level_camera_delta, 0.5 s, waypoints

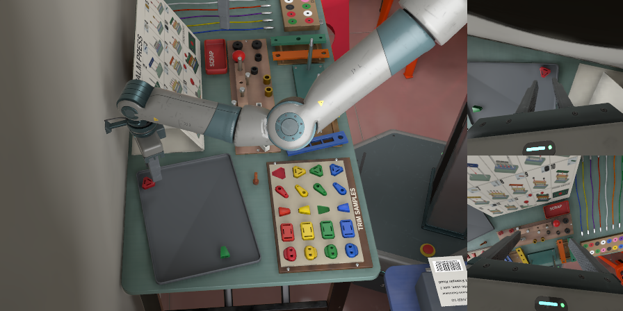R -17 1052 1277, 0 100 0, 32 0 95, 128. L -219 1248 900, 2 100 1, -40 0 92, 38. Camera 2029, -1 80 60, 100 2 0

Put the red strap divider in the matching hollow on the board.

R500500500500500500500 L485539498498495502500
